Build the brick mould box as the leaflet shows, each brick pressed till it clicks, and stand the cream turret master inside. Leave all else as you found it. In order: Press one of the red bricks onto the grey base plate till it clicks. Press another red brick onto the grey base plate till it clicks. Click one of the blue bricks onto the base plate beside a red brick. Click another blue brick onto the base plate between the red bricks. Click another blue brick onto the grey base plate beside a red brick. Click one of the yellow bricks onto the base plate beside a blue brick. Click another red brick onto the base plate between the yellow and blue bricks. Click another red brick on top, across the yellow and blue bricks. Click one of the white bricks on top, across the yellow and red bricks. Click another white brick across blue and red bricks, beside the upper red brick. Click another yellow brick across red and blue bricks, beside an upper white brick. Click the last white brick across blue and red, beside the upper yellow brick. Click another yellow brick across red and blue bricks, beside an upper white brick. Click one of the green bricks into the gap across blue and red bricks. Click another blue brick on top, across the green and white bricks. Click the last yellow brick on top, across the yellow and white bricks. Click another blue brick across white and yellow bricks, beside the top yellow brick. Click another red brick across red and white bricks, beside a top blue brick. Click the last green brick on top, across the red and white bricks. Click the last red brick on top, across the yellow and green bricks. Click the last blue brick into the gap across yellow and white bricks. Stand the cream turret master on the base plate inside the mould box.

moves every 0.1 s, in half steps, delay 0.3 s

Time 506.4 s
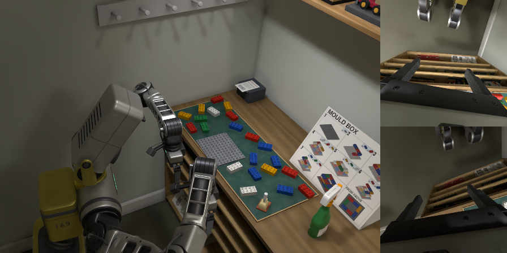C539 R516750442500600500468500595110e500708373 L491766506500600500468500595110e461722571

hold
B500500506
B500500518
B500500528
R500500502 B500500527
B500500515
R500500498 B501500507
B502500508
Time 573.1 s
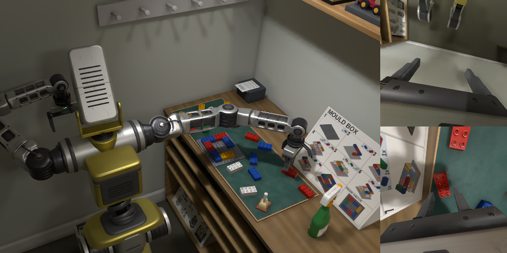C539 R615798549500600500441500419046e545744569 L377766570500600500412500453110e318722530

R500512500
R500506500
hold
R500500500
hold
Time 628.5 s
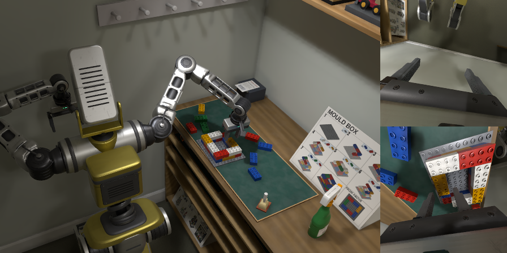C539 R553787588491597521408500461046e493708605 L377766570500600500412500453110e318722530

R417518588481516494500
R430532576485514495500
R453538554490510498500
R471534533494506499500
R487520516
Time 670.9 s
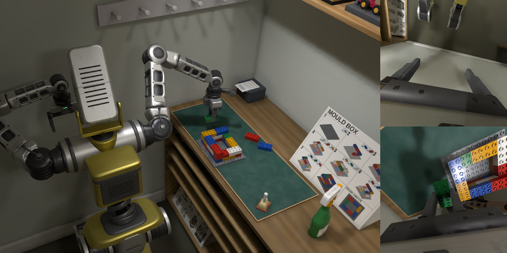C539 R536779603500600501529501404031e474690595 L377766570500600500412500453110e318722530

R543520398498490500500e574484464
R534524423498492500500
R522520449498494498500
R512512472498496498500
hold
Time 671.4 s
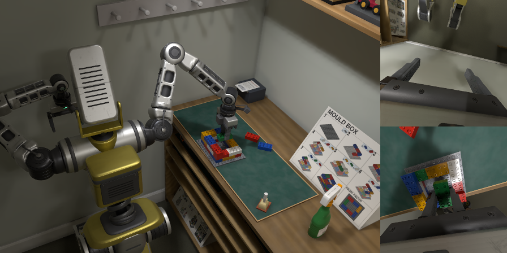C539 R548782574499600500539501408031e493685586 L377766570500600500412500453110e318722530

R502500498
hold
hold
hold
R502508500
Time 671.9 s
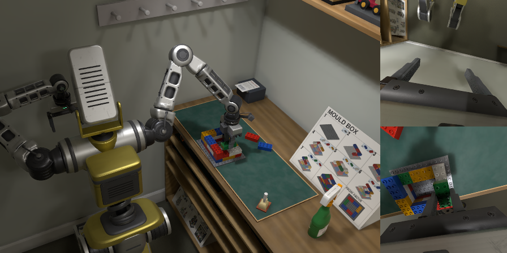C539 R550784569500600500541500409031e496685585 L377766570500600500412500453110e318722530

R502514502502500500500
R502516502
R500516500
R500516500
R498516500
R498514500
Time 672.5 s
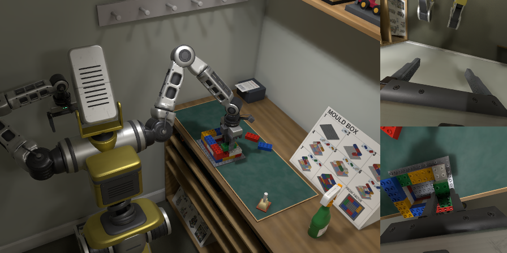C539 R551787569500600500541501409031e498686584 L377766570500600500412500453110e318722530

R500514500
R500518500
R498520500500500502500
R496530499e515514507
R494538499e515520515
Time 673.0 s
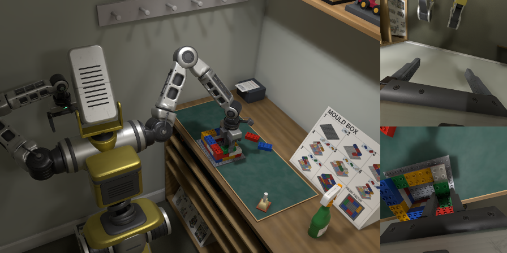C539 R550791569500600500541501409031e501686584 L377766570500600500412500453110e318722530

R493534496499500504500e515522517
R495526497498500508500e516518511
R498506500499500504500e503504505
R502490500500500500500e492494498
R502486500500500498500
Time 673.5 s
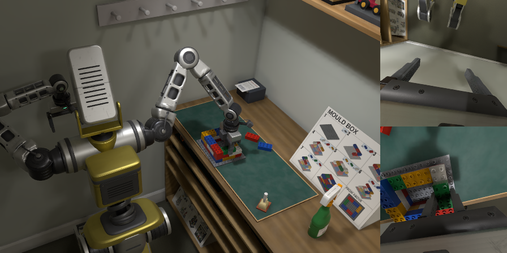C539 R550794569499600500541501409031e502689587 L377766569500600500412500453110e318722530

hold
hold
hold
R500498502502500500515
hold
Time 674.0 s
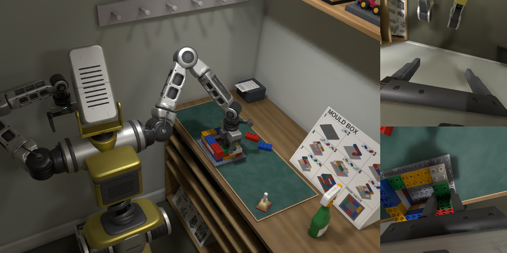C539 R550792569500600500541500409031e500689587 L378766570500600500412500453110e318722530

hold
hold
R500490500
R502474500
R510462510498508500500
R524458525498518500500
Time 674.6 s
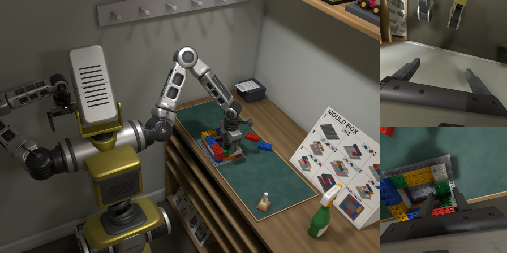C539 R550792569500600501541501409046e500688587 L377766570500600500412500453110e318722530

R542466547500534500500
R564484568500550500500
R579500587500562500500
R587508597500570500500
R585524594502570500500
